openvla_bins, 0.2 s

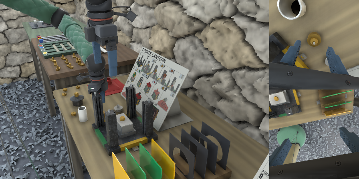R -85 -70 734, 3 90 43, 46 37 -81, 110. L -168 67 1230, 3 90 43, 33 -42 85, 58. Camera 660, -4 -90 -43

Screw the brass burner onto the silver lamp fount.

128 128 128 128 128 128 255 129 140 133 128 128 128 135
